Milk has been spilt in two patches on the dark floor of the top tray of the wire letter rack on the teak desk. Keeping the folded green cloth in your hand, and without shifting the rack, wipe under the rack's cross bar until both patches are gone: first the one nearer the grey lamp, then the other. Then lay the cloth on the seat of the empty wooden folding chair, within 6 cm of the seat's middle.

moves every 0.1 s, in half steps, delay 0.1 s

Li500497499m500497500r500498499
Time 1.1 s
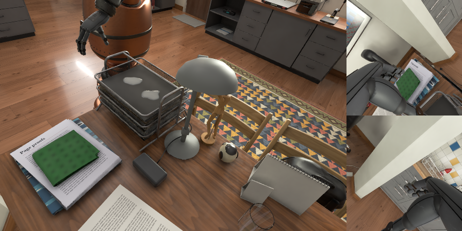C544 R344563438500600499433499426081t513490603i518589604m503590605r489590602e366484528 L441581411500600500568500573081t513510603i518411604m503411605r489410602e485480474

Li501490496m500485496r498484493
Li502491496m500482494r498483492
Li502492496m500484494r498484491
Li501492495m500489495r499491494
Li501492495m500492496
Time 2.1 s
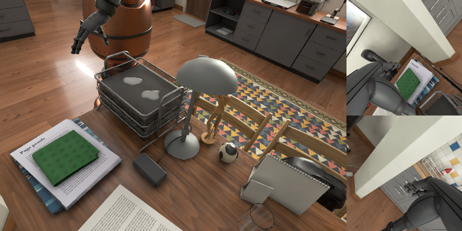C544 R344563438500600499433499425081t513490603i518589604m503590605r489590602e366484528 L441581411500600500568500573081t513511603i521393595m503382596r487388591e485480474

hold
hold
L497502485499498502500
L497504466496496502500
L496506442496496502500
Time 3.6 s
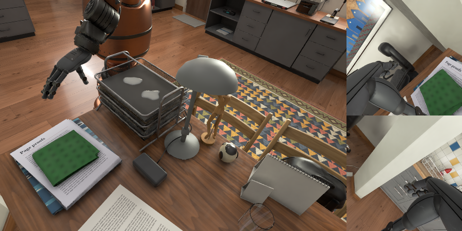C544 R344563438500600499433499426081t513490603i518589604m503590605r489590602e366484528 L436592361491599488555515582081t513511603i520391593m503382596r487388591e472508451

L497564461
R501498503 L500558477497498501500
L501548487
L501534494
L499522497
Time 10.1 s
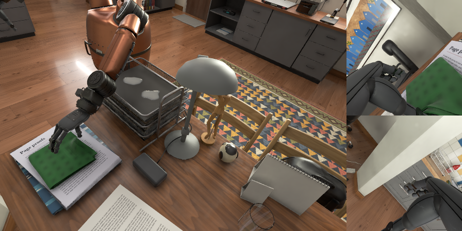C544 R344592438500600499433499426081t513490603i518589604m503590605r489590602e366514528 L428631345481593468549537579081t513511603i517412605m503410605r489410602e470566446

L486484485490500506500
L484486484486500508500
L487494486485500510500
L487504486485500510500
L494514490490500506500
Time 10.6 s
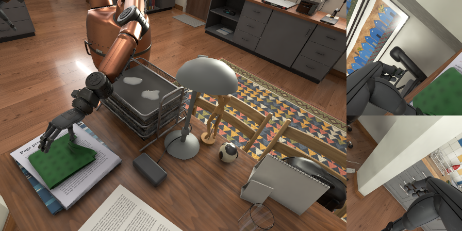C544 R344592438500600499433499426081t513490603i518589604m503590605r489590602e366514528 L424628341474587458546549574081t512511603i517412605m503410605r489410602e470574446

L499514497
L502506501
hold
L500500500
hold
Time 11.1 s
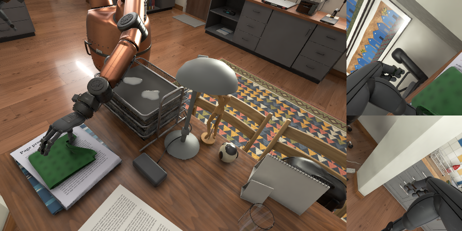C544 R344592438500600499433499426081t513490603i518589604m503590605r489590602e366514528 L424630340473586456546551573081t512511603i517412605m503410605r489410602e469578447

hold
hold
hold
hold
hold
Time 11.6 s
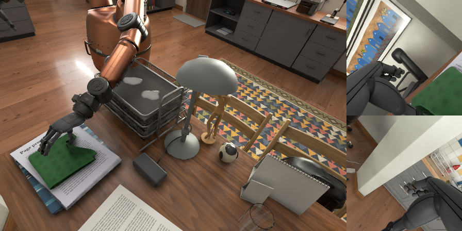C544 R344592438500600499433499426081t513490603i518589604m503590605r489590602e366514528 L424630340473586456545551573081t512511603i517412605m503410605r490410602e469578447

hold
hold
hold
hold
hold
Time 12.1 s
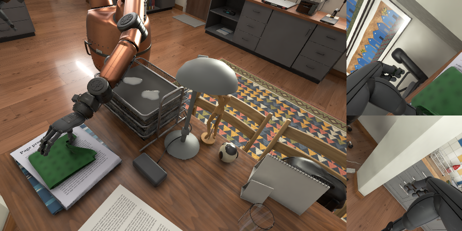C544 R344592438500600499433499426081t513490603i518589604m503590605r489590602e366514528 L424630340473586456545551573081t512511603i517412605m503410605r490410602e469578447

hold
hold
hold
hold
hold
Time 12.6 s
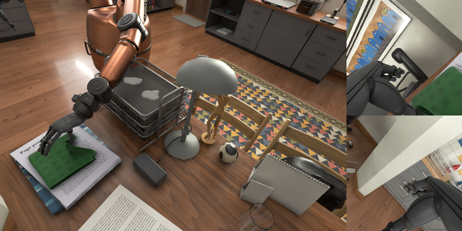C544 R344592438500600499433499426081t513490603i518589604m503590605r489590602e366514528 L424630340473586456545551573081t512511603i517412605m503410605r489410602e469578447

hold
hold
hold
hold
hold
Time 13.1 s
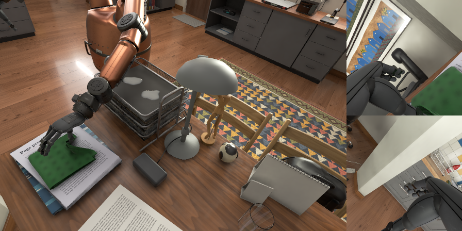C544 R344592438500600499433499426081t513490603i518589604m503590605r489590602e366514528 L424630340473586456545551573081t512511603i517412605m503410605r490410602e469578447

hold
hold
hold
hold
hold
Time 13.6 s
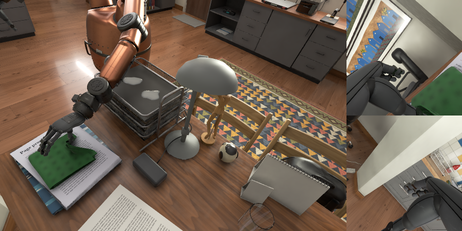C544 R344592438500600499433499426081t513490603i518589604m503590605r489590602e366514528 L424630340473586456545551573081t512511603i517412605m503410605r490410602e469578447

L501504503t500490501i500505500m500506500r500505500
L503510506503500499500
L505514507505500499500t500492501i500503500m500506500r500505500
L505514507504500498500t500494500m500506500r500505500
L503514506504500498500t500494500m500506500r500505500
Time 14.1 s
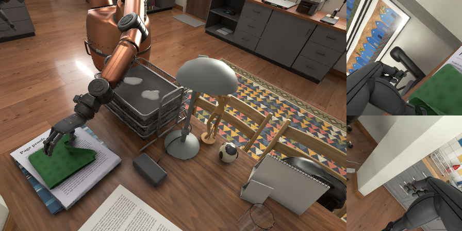C544 R344592438500600499433499426081t513490603i518589604m503590605r489590602e366514528 L425633342474587458546549574068t513500604i517420607m503418605r490417602e469578447

L503514506504500498500t500495500i501494498m500506500r500505500
L503512506504500498500t500494500i501492498m500505500r500505500
L505512507504500498500t500494500m500505500r500505500
L505506507504500498500t500495500m500505500r500505500
L505502507505500499500t500495500m500505500r500505500
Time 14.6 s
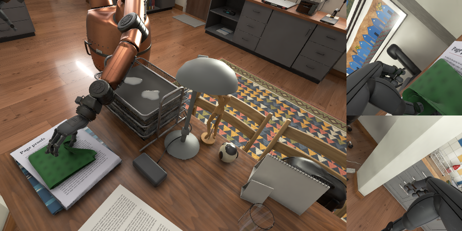C544 R344592438500600499433499426081t513490603i518589604m503590605r489590602e366514528 L426636343476589461547545576059t513491604i518413605m503427605r490425602e470577447

L505500507505500499500t500496500m500505500r500505500
L502498508504500498500t500496500m500505500r500505500
L503498506504500498500t500497500m500505500r500505500
L505498507504500498500t500497500m500505500r500505500
Lt500497500m500505500r500505500
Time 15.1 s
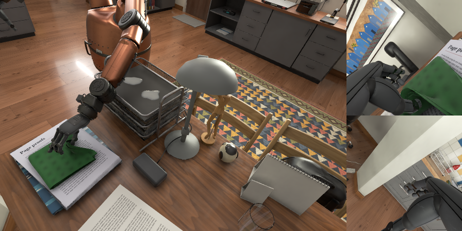C544 R344592438500600499433499426081t513490603i518589604m503590605r489590602e366514528 L427637345478591465548542578051t513487604i518413605m503434605r490432602e471575447

Lm500505500r500505500
Lt500503500m500505500r500505500
L500500500m500504500r500505500
Lt500503500m500504500r500505500
Lm500504500r500505500
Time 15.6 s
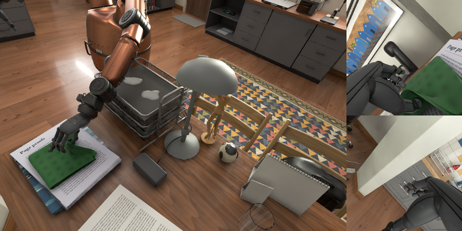C544 R344592438500600499433499426081t513490603i518589604m503590605r489590602e366514528 L427637345478591465548541578048t513487604i518413605m504441605r490440602e471573447

Lm500504500r500505500
Lm500504500r500505500
Lm500504500r500505500
Lm500505500r500505500
Lm500505500r500505500
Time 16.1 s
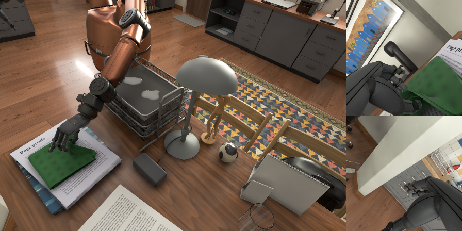C544 R344592438500600499433499426081t513490603i518589604m503590605r489590602e366514528 L427637345478591465548541578045t513488604i518413605m504448605r490448602e471574447

Lm500505500r500505500
Lm500505500r500505500
Lm500505500r500500499
Lm500505500r500499500
Lt500494500i500503501m500500499r500486500
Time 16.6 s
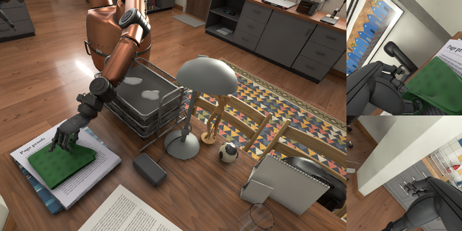C544 R344592438500600499433499426081t513490603i518589604m503590605r489590602e366514528 L427637345478591465548541578043t513489604i518413605m504456606r490451602e471574447

Lt501486498i499507502m500501498
Lt501478496i499512503m500504497
Li499510502m500507497
Lt500484496i500509501m501512495r500503499
Lt499487497i500506500m501515494
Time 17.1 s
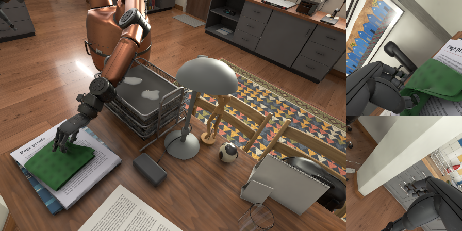C544 R344592438500600499433499426081t513490603i518589604m503590605r489590602e366514528 L427636345478591465548541578028t515479604i517425608m503452606r490439602e471574447

Lm502516493
Lt498486497i500502499m503516493r500502500
Lt496485496i500502499
Lt495484496i500502499m504515493r501502500
Lt495484495i500502499m504517492
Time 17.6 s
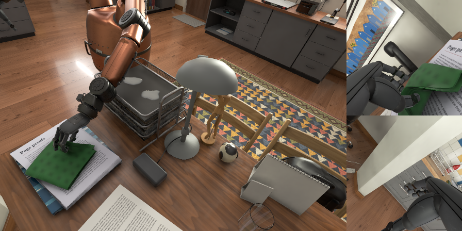C544 R344592438500600499433499426081t513490603i518589604m503590605r489590602e366514528 L427636345478591465548541578023t516479604i517432607m501454607r489442602e471574447

hold
Lt494484495r500502500
hold
hold
L501482503t493484495m502519490r500502500
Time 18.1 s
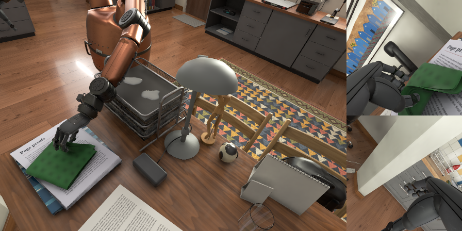C544 R344592438500600499433499426081t513490603i518589604m503590605r489590602e366514528 L427636345478591465548541578023t516479604i517433606m503454608r490445602e471574447

L502462504503502499500
L504440505504502498500
L505424507506502497500
L508408509506502497500t492484495m502519489r500502500
L513400510507502495500
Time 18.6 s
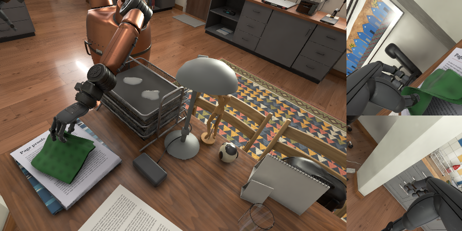C544 R344592438500600499433499426081t513490603i518589604m503590605r489590602e366514528 L429620347480593469550537578023t515479604i517433606m503454608r490447602e473556447

L516398512507504495500
L516398512507504495500r500499500
L520400514508504493500
L522400515508506493500
L526402519511506493500
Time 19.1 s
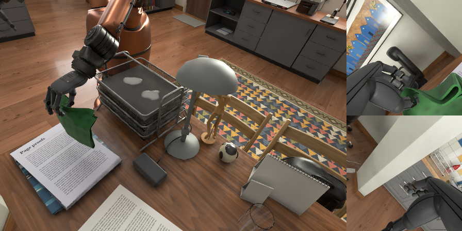C544 R344592438500600499433499426081t513490603i518589604m503590605r489590602e366514528 L434594350484596476554529579025t512481604i517433606m503454608r490447602e469535452

L533408523511508493500
L542416531512508491500r500501500
L552422537513508489500
L560434544516510488500
L566446550517510487500
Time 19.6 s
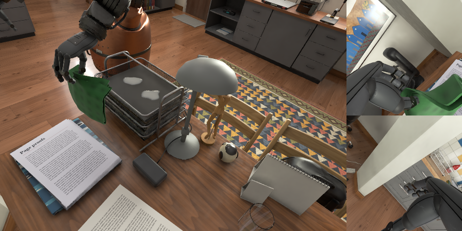C544 R344592438500600499433499426081t513490603i518589604m503590605r489590602e366514528 L447572360491599489562514577025t512481604i517433606m503454608r490448602e471523458

L570460554517508487500t496482495m501520488r500499500
L573470558517508487500
L573484561517506487500
L572496563517504487500
L565506559514502487500r500501500
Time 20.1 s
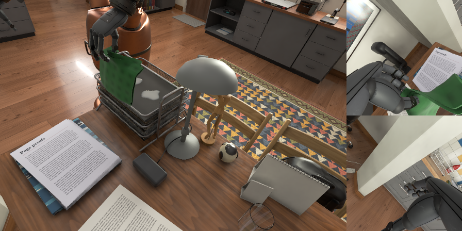C544 R344592438500600499433499426081t513490603i518589604m503590605r489590602e366514528 L466566376503600504567494574025t512481605i517433606m503454608r490447602e477515466

L558512552511502488500
L543512541509500492500
L535512532508500493500
L524508523
L516504516504500498500
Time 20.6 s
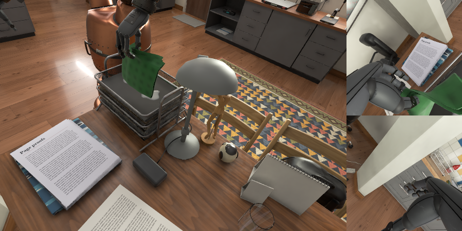C544 R344592438500600499433499426081t513490603i518589604m503590605r489590602e366514528 L478569386511599512567484573025t512481605i517433606m503454608r490448602e480510471

hold
L503500502
L500500500
hold
hold
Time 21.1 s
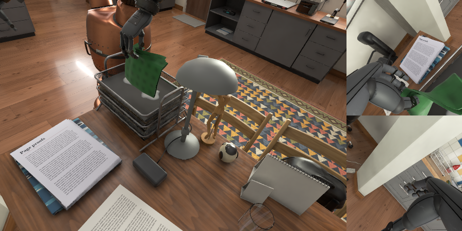C544 R344592438500600499433499426081t513490603i518589604m503590605r489590602e366514528 L479569387511598513566483573025t512481605i517433606m503454608r490448602e480510471

hold
L498506499
L496516495t497482495m501520487r500499500
L493526492
L488534489
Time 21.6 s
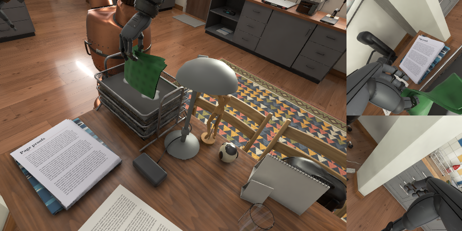C544 R344592438500600499433499426081t513490603i518589604m503590605r489590602e366514528 L479572387511598513566483573025t512481605i517433606m503454608r490448602e480510471

L482536483498500499500
L477532475
L471524470t497481495m501519489r500501500
L467514465
L467510465
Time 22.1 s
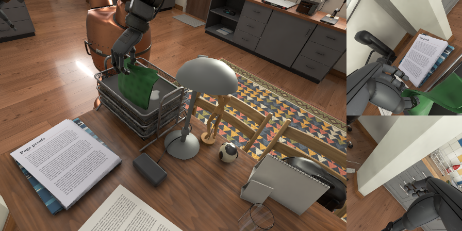C544 R344592438500600499433499426081t513490603i518589604m503590605r489590602e366514528 L472580379512599513566483573025t512482605i517433606m503455607r490448602e477517464

L467512465
L467514465
L469518466
L471526470
L479534476
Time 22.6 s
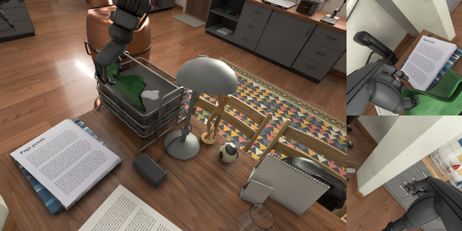C544 R344592438500600499433499426081t513490603i518589604m503590605r489590602e366514528 L463585370512598513566483573025t512482605i517433606m503455607r490448602e472528456

L489542487
L500544500
L516538516
L527528529
L530522536
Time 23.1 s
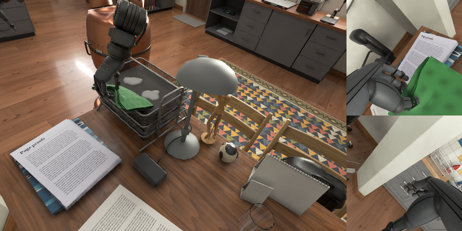C544 R344592438500600499433499426081t513490603i518589604m503590605r489590602e366514528 L465595371512599512566483573025t512482605i517433606m503455607r490448602e474529455

L530520536t498481495m501519488r500499500e514472520
L529524533e514478515
L526528531
L529530530
L531530534
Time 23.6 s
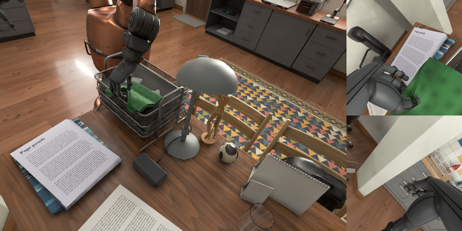C544 R344592438500600499433499426081t513490603i518589604m503590605r489590602e366514528 L472602379512599512566483573025t513482605i517433606m504455607r490447602e478524459

L531522534
L531516534
L529510533
L525504528
L519502523
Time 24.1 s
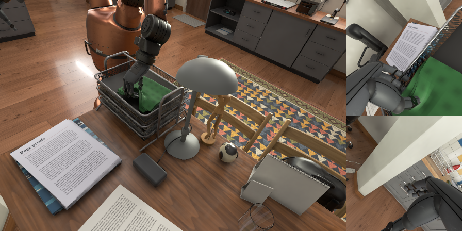C544 R344592438500600499433499426081t513490603i518589604m503590605r489590602e366514528 L480607388512599512567483573025t513482605i517433606m504455607r490447602e484520464

L516502516
L508500509
hold
hold
hold
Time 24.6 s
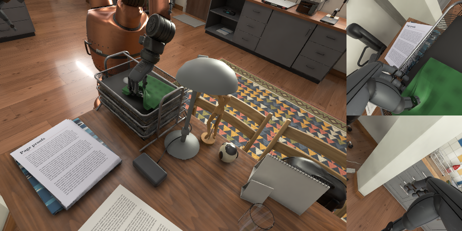C544 R344592438500600499433499426081t513490603i518589604m503590605r489590602e366514528 L482607391512599512566483573025t513482605i517433606m504455607r490447602e485519466

L494500494
L487500486
L479500476
L475500472
L477498475
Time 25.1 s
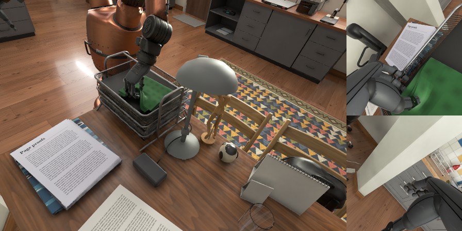C544 R344592438500600499433499426081t513490603i518589604m503590605r489590602e366514528 L478607386512599512566483573025t513482605i517433606m504455607r490447602e483521463

L484498484
L496498495
L508500509
L519500523
L527498529
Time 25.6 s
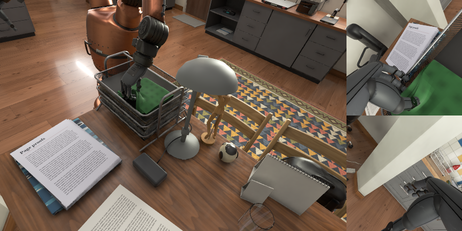C544 R344592438500600499433499426081t513490603i518589604m503590605r489590602e366514528 L479607386512599512567483573026t513482605i517433606m504455607r490447602e483521463

L524498526
L516498521
L497498512
L482498508
L465498508
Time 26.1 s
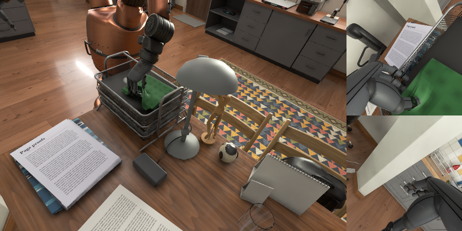C544 R344592438500600499433499426081t513490603i518589604m503590605r489590602e366514528 L480607391512599512567483573026t513482605i517433606m504455607r490447602e485518466

L456496512
L449496521
L445498528
L443498531
L445500531
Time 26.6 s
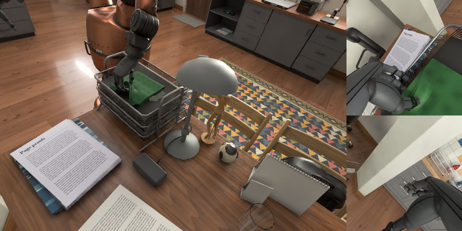C544 R344592438500600499433499426081t513490603i518589604m503590605r489590602e366514528 L468607396512599512566483573026t513482605i517433606m504455607r490447602e481514468

L453502521
L462502513
L484500512
L503500515t499479495r500501500
L519500523
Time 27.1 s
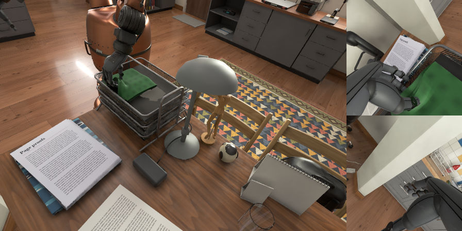C544 R344592438500600499433499426081t513490603i518589604m503590605r489590602e366514528 L460607401512599512566483573026t512482605i517433606m504455607r490447602e478509471

L527500529
L524498526
L515498518
L503498502
L493500489
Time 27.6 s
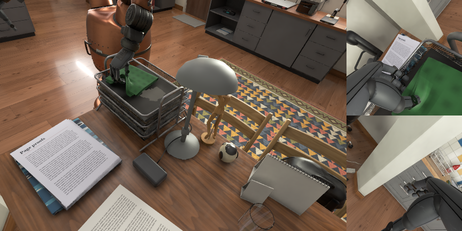C544 R344592438500600499433499426081t513490603i518589604m503590605r489590602e366514528 L464607406512599512566483573025t515481605i517433606m504455607r490448602e481507474

L480500479
L474500473
L476498474t495481494r500499500
L483498481
L498498496
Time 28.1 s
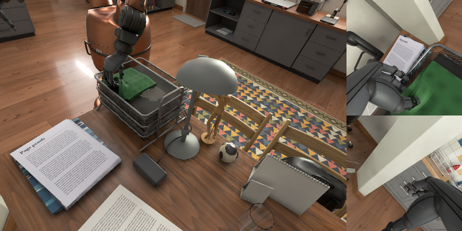C544 R344592438500600499433499425081t513490603i518589604m503590605r489590602e366514528 L459607400512599513566483573026t512483605i517433606m504455607r490447602e478510470

L507500511t499479494r500501500
L519498523
L527500529
L524498526
L517498519t497480495r500499500
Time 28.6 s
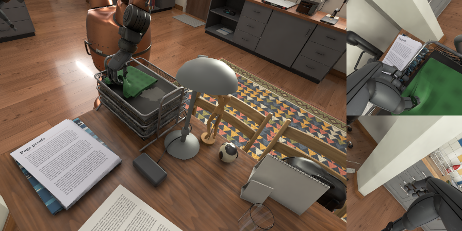C544 R344592438500600499433499426081t513490603i518589604m503590605r489590602e366514528 L464607405512599512566483573025t514482605i517433606m504455607r490448602e480508473

L509500512
L504500505
hold
hold
L490498490
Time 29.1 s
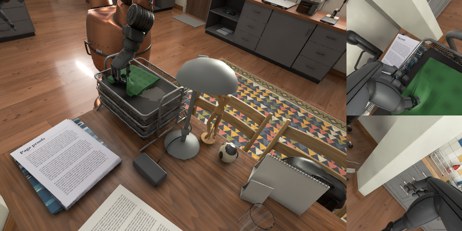C544 R344592438500600499433499425081t513490603i518589604m503590605r489590602e366514528 L465607407512599512566483573025t514482605i517433606m504455607r490447602e481507474

L478496478
L467488465
L464478458
L469452461
L480428470
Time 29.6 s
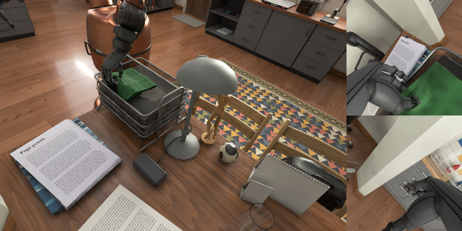C544 R344592438500600499433499425081t513490603i518589604m503590605r489590602e366514528 L458602398512598513567483573026t512483605i517433606m504455607r490447602e476509471

L491414483496500502500
L501410494495500504500
L506408501494500506500
L509412505494500506500
L507426504494500506500
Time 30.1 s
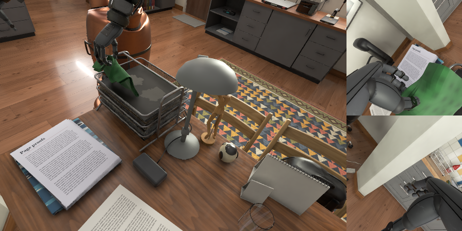C544 R344592438500600499433499426081t513490603i518589604m503590605r489590602e366514528 L457579396508599509567488573025t513482605i517433606m504455607r490447602e476502479

L505442503495500504500
L503468502
hold
hold
hold
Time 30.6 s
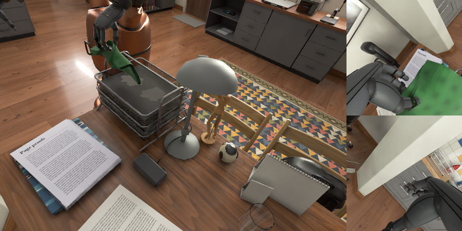C544 R344592438500600499433499426081t513490603i518589604m503590605r489590602e366514528 L458571396506600507567491573025t513482605i517433606m504455607r490447602e476500482

L513486505497496501500
L526470511496490502500
L541452517494486506500
L554442522494482506500
L572440528493478505500
